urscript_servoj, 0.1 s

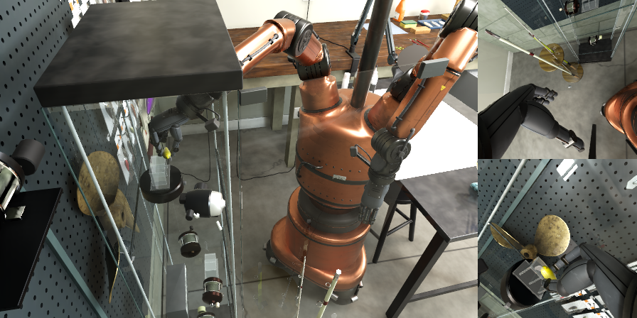R joints -24 55 -39 49 -28 50 61, 708 -227 495, 16 -11 -98, 69 -69 19, 10, tips 13 18 105, 15 44 106, 5 37 55, -8 35 50. L joints -9 29 -13 130 -50 21 50, 356 188 261, -50 -2 -86, -86 -12 50, 81, tips 13 10 103, 18 -89 104, 3 -89 105, -11 -90 102. Torso joints 199. Camera 1066 262 962, -61 -46 -65, -59 81 -2
servoj([-0.4266, 0.9641, -0.6825, 0.8574, -0.4959, 0.8701, 1.0651]) # right
rq_move(225) # right
set_thumb([0.013, 0.018, 0.105]) # right
set_index([0.015, 0.044, 0.106]) # right
set_middle([0.005, 0.037, 0.055]) # right
set_ring([-0.008, 0.035, 0.050]) # right
servoj([-0.1511, 0.5000, -0.2347, 2.2650, -0.8796, 0.3748, 0.8694]) # left
rq_move(0) # left
set_thumb([0.013, 0.010, 0.103]) # left
set_index([0.018, -0.089, 0.104]) # left
set_middle([0.003, -0.089, 0.105]) # left
set_ring([-0.011, -0.090, 0.102]) # left
set_torso([0.199])

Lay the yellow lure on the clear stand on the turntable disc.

servoj([-0.3740, 1.0068, -0.6677, 0.7735, -0.4840, 0.8795, 1.0375]) # right
rq_move(255) # right
set_thumb([0.014, 0.025, 0.104]) # right
set_index([0.015, 0.038, 0.104]) # right
servoj([-0.1500, 0.4997, -0.2342, 2.2652, -0.8791, 0.3751, 0.8682]) # left
